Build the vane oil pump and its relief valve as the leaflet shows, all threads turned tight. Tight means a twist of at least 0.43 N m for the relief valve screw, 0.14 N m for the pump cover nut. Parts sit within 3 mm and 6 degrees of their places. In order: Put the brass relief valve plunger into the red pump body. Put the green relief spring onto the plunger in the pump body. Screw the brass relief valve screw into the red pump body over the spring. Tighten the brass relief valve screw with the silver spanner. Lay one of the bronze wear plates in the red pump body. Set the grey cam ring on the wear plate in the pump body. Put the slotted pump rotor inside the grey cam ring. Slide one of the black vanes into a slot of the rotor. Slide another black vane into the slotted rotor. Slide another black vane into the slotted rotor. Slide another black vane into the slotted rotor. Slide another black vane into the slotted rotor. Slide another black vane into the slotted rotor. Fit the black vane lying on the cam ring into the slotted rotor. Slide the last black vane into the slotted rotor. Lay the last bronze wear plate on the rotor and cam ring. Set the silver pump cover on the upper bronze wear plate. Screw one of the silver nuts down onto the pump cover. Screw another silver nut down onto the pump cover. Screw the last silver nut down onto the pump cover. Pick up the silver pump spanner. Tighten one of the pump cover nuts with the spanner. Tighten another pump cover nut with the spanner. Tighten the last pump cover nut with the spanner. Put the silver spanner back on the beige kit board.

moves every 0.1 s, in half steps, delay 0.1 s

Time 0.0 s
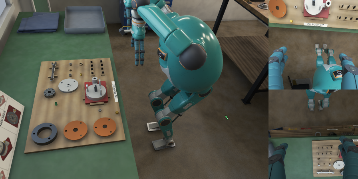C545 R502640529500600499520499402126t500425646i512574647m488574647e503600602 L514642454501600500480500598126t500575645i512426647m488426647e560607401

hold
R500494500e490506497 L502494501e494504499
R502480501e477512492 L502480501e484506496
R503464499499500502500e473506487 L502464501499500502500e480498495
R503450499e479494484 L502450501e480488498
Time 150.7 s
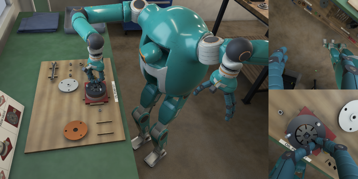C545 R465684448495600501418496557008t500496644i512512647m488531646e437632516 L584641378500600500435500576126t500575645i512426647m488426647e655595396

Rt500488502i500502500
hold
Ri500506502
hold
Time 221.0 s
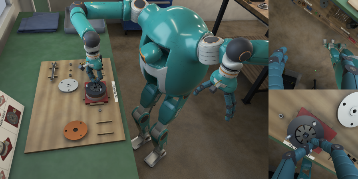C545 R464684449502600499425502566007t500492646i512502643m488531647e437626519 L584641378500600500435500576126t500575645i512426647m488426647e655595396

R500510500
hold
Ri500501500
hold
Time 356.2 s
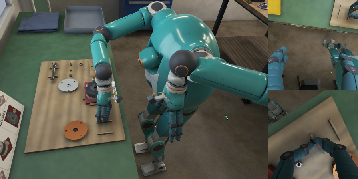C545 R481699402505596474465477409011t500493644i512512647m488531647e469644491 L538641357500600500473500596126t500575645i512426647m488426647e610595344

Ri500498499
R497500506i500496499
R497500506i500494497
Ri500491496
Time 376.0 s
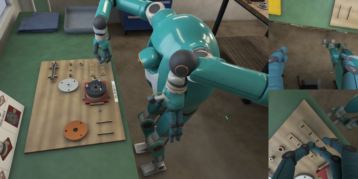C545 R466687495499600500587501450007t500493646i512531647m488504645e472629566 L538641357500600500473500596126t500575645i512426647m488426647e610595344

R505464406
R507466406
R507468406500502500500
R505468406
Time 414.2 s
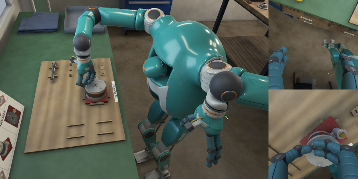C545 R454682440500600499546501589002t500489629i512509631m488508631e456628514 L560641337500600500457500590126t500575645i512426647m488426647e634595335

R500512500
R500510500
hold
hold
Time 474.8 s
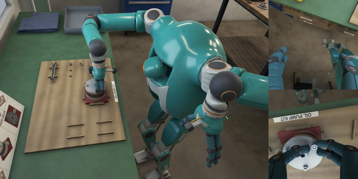C545 R472685435501600499529499404013t500484629i512514631m488515631e456635508 L560641337500600500457500590126t500575645i512426647m488426647e634595335

R498500500498390502500e498488500
R498500500500390502500
R500500500500390500500
R500498498500390500500
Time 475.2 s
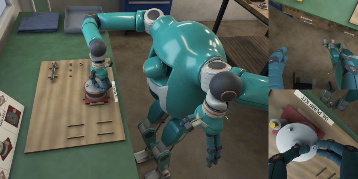C545 R471685435500600499589499455013t500484629i512514631m488515631e455634508 L560641337500600500457500590126t500575645i512426647m488426647e634595335

R500500498498390500500
R500500498498390500500
R500500498500392500500
R500500498500392502500
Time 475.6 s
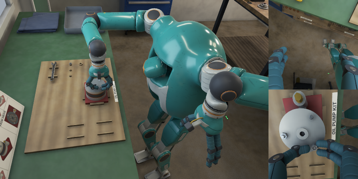C545 R471685435501600499594500533013t500484629i512514631m488515631e455633508 L560641337500600500457500590126t500575645i512426647m488426647e634595335

R502500498498390502500
R502502500498390500500
R502502500500398500500e500490500
R500502500500434500500
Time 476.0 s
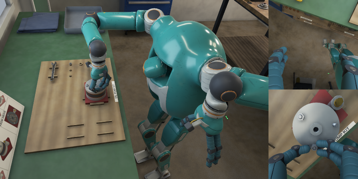C545 R472685435501600499542501591013t500484629i512514631m488515631e455632507 L560641337500600500457500590126t500575645i512426647m488426647e634595335

hold
hold
R500500500500500500500
hold
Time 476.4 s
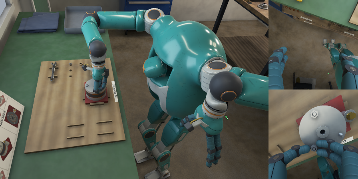C545 R471685434501600499523501597013t500484629i512514631m488515631e455632507 L560641337500600500457500590126t500575645i512426647m488426647e634595335

Rt500504500i500495500m500496500
Rt500505500m500495500
Ri500495500m500495500
Rt500499500i500495500m500495500
Ri500495500m500500499
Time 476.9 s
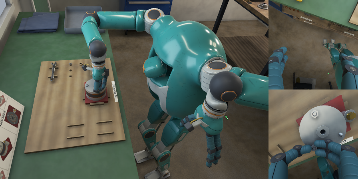C545 R472685434501600499524501597005t500488630i512509631m488511631e455631507 L560641337500600500457500590126t500575645i512426647m488426647e634595335

Rt500500499i500500499m500499499
Rt500503498i500499498m500498498
Rt500506497i500498498m500495498
R500500500500508500500t500504498i500498499m500496498
R500500500500544500500t500502499i500499500m500497499
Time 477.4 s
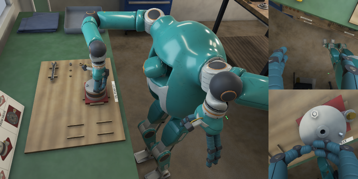C545 R472685434501600499526501597002t500489629i512506629m488510630e455632507 L560641337500600500457500590126t500575645i512426647m488426647e634595335

R498500500500584502500m500497499
R498500500500606500500t500503499i500499499m500496498
R498500500500610500500i500498499
R498500500500610500500t500504498m500495497
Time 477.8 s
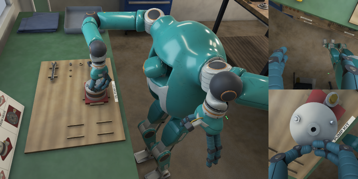C545 R471685435500600499582501558002t500489629i512506629m488509630e455633507 L560641337500600500457500590126t500575645i512426647m488426647e634595335

R498500502500610500500t500504498i500497499
R498500502500610498500i500497498m500494497
R498500502500608498500t500505498i500496498
R500500502500610500500m500493497
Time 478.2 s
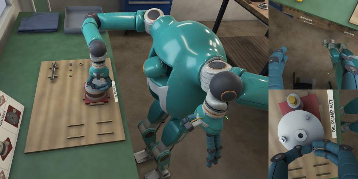C545 R471685435500600499598500481001t500490629i512506629m488509630e455634508 L560641337500600500457500590126t500575645i512426647m488426647e634595335

R500498502500610500500e498498500
R500498500500610498500
R500500500500610498500i500496498
R500500500500610500500
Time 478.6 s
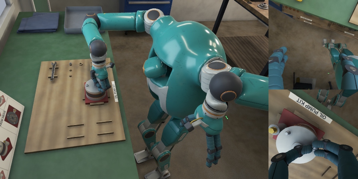C545 R472685435500600499554499416000t500490629i512506629m488509631e455635508 L560641337500600500457500590126t500575645i512426647m488426647e634595335

R500500500500608500500
R500500500500610500500
R500500500500610498500
R500500500500610498500
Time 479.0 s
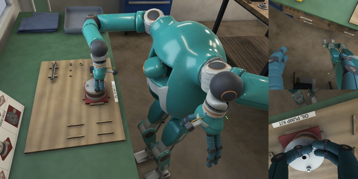C545 R472685435500600499477499403000t500490629i512506629m488509631e455637508 L560641337500600500457500590126t500575645i512426647m488426647e634595335

R500500498500610498500
R500500498500608500500
R498500498500610500500
R498500498500610500500
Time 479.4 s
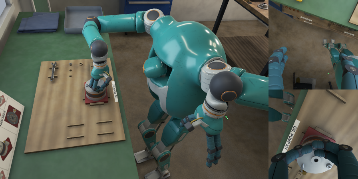C545 R473685435500600499414499449000t500489629i512505629m488508631e456639507 L560641337500600500457500590126t500575645i512426647m488426647e634595335

R498500500500610498500e502502498
R498500500500610498500e498486500
R498500500502608500500e498476500
R498500498502610500500
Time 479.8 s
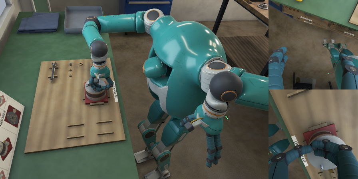C545 R472685434500600499404500527000t500489629i512505629m488508631e456637507 L560641337500600500457500590126t500575645i512426647m488426647e634595335

R498500500500602500500
R498500500500566500500t500506497i500499500m500493495
R500500500500524500500
hold
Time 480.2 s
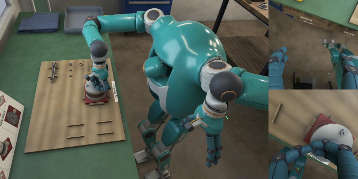C545 R472685434500600499428500569000t500489629i512504628m488508631e456638506 L560641337500600500457500590126t500575645i512426647m488426647e634595335

Rt500505497i500500501
Rt500503499m500496497
Rt500501499m500498499
Rt500499500i500501500m500501500
Rt500498500i500502500m500502500
Rt500497500i500504500m500503500
Rt500496500i500505501m500504500
Rt500496500i500509502m500506499
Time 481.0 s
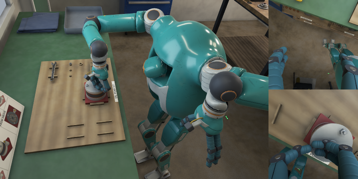C545 R472685434500600499428500569004t500487630i512506628m488511632e456638506 L560641337500600500457500590126t500575645i512426647m488426647e634595335

Rt500498500i500510503m500504499
Ri500507502m500502499
Ri500503501
R500500500500494500500m500499500
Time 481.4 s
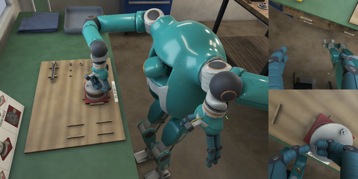C545 R472685434500600499428500569014t500484630i512515630m488515631e456638506 L560641337500600500457500590126t500575645i512426647m488426647e634595335

R498498502500456500500
R499496504500414498500
R498498502500394500500
R500500502498390500500
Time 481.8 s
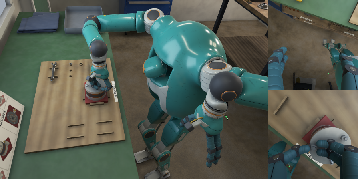C545 R472685435500600499406501534013t500484630i512515630m488514631e456637507 L560641337500600500457500590126t500575645i512426647m488426647e634595335

R500500502498392500500
R500500502500392500500e496488503
R500500502500390502500
R498500500500390502500
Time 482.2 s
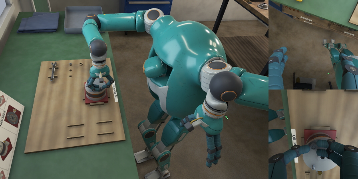C545 R472685435501600499410500456013t500484630i512515630m488514631e455635508 L560641337500600500457500590126t500575645i512426647m488426647e634595335

R498498500498390500500
R498500502500392500500
R498500502500390500500
R498500500500390500500
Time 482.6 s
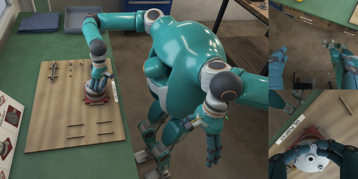C545 R472685435500600499469499405013t500484630i512515630m488514631e455634508 L560641337500600500457500590126t500575645i512426647m488426647e634595335

R498500498498390500500
R498500498498392500500e500490502
R500500500500390502500
R500500500500390502500
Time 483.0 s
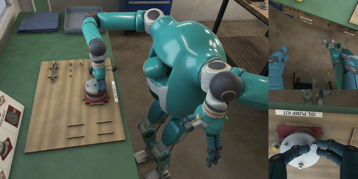C545 R471685435501600499547499412013t500484630i512515630m488514631e455632508 L560641337500600500457500590126t500575645i512426647m488426647e634595335

R500502498500390500500
R498500498498390500500
R500500498498390500500
R500500498500390502500
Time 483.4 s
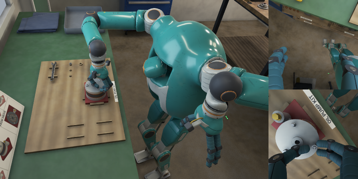C545 R471685435501600499596499474013t500484630i512515630m488514631e455632508 L560641337500600500457500590126t500575645i512426647m488426647e634595335

R500500498500392502500
R500500498498390500500
R500500500498390500500e498490500
R502500500500390500500
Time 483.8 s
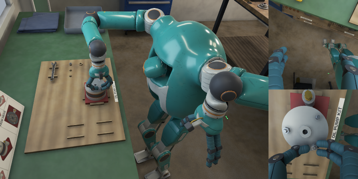C545 R471685435501600499586500551013t500484630i512515630m488514631e455631508 L560641337500600500457500590126t500575645i512426647m488426647e634595335

R502500500500392502500
R502500498498398502500
R500502500500434500500
R500502500500474500500
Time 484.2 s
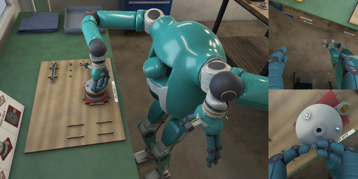C545 R472685434500600499529501596013t500484630i512515630m488514631e455630507 L560641337500600500457500590126t500575645i512426647m488426647e634595336

hold
hold
Rt500504500i500496500m500496500
Rt500505500i500495500m500495500
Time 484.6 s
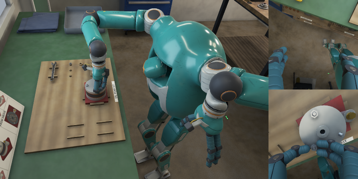C545 R472685434500600499524501597012t500485630i512515630m488514631e455630507 L560641337500600500457500590126t500575645i512426647m488426647e634595335

Rt500505500m500495500
Rt500504500i500495500m500495500
Rt500499499i500495500m500500499
Rt500498499i500495500m500500499
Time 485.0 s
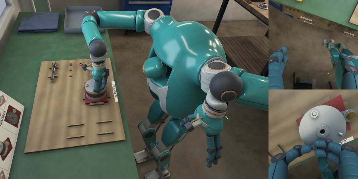C545 R472685434500600499524501597004t500488630i512509630m488510631e455630507 L560641337500600500457500590126t500575645i512426647m488426647e634595335

Rt500500499i500498500m500499499
Rt500504498i500500499m500497499
Rt500506497i500499498m500495498
hold
R500500500500508500500t500504498m500495498
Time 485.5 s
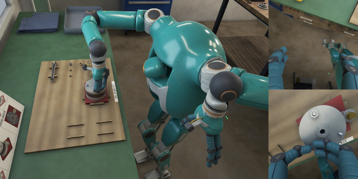C545 R472685434500600499524501597002t500489629i512506629m488510631e455630507 L560641337500600500457500590126t500575645i512426647m488426647e634595335

R498500500500544500500
R498500500500584500500i500499500
R498500500500604500500m500494497
R498500500500608500500t500504498
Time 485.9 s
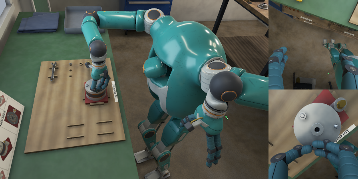C545 R471685434500600499568501573001t500489629i512506629m488510631e455631507 L560641337500600500457500590126t500575645i512426647m488426647e634595335

R498502502500610500500t500505498i500498499m500493496
R498502502500610498500m500492496e502498502
R498502502500610498500i500497499
R498502502500610498500m500492495
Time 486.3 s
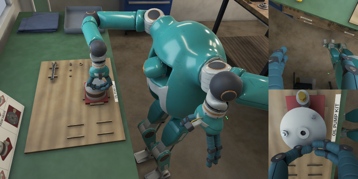C545 R471685435500600499600500501001t500490629i512506629m488510631e455631508 L560641337499600500457500590126t500575645i512426647m488426647e634595335

R500502502500610500500m500491495
R500502502502608500500
R500502502500610498500
R500502502500610498500
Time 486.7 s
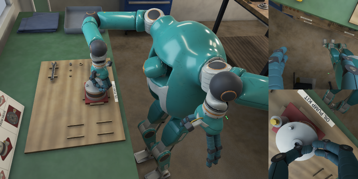C545 R472685435500600499570499429001t500490629i512506629m488510631e455633508 L560641337500600500457500590126t500575645i512426647m488426647e634595335

R500502500500608500500
R500502500500608500500
R500502500500610500500
R500502500500610498500e500502500
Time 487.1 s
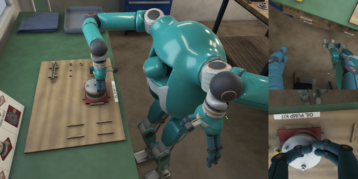C545 R472685435499600499497499400001t500490629i512506629m488510631e455634508 L560641337500600500457500590126t500575645i512426647m488426647e634595335

R500502500500610498500
R500500500500610500500
R500500500500608500500
R500502500500610500500
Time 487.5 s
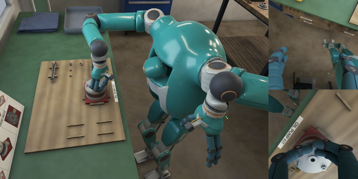C545 R472685435499600499426499432001t500490629i512506629m488510632e455635507 L560641337500600500457500590126t500575645i512426647m488426647e634595335

R500502500500610498500i500498500m500491494
R500500500500612498500
R500500500500610498500
R498502500500610500500
